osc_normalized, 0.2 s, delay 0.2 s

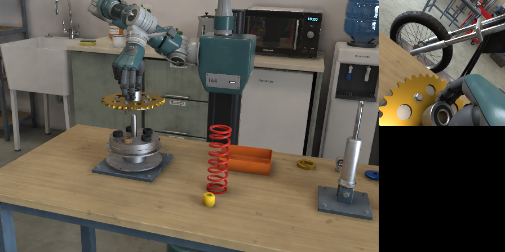R 567 -162 230, 1 0 -100, 100 0 1, 39, tips 15 17 124, 24 70 125, 6 71 125, -10 43 56, -22 42 51. Camera 1642 285 539, -91 -24 -33, -26 96 3

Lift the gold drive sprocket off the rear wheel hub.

[0.089, -0.153, 0.017, 0.000, 0.000, 0.000, 0.50, 0.000, 0.000, 0.000, 0.000, 0.000, 0.000, 0.000, 0.000, 0.000, 0.000, 0.000, 0.000, 0.000, 0.000, 0.000]
